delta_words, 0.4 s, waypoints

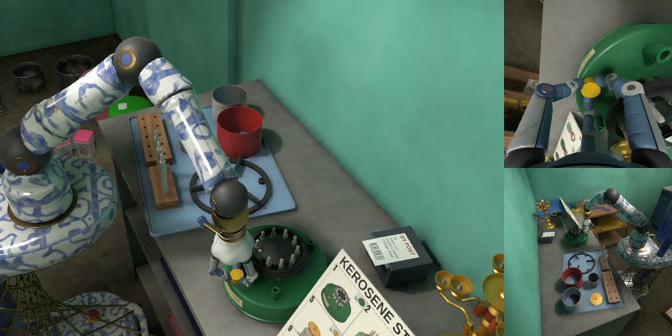R -1 969 702, 6 100 2, 95 -6 32, 24, tips 0 -15 146, 21 8 147, -18 12 145. Base. Camera 1052, 3 68 74, 100 -4 0

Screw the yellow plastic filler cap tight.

R right 0 ccw 1 open 1t500499500i501501500m498499500 B500500500
